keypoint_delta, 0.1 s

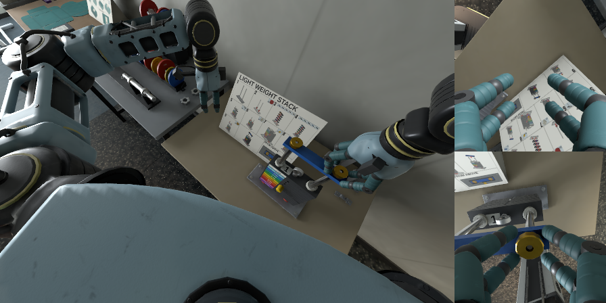R 271 344 116, 0 100 0, 64 0 -77, 26, tips 19 -21 131, 19 21 131, -19 21 131, -19 -21 131. L -54 384 372, -1 100 0, -7 0 100, 37, tips 19 27 131, 19 -26 131, -19 -27 131, -19 26 131. Base. Camera 712, 0 90 44, 100 0 0

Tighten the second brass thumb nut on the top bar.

R500500500502501497496501503t500503500i500498500m500497500r500503500 L500500500500500496500500505t500500500i500500500m500500500r500500500 B500500500
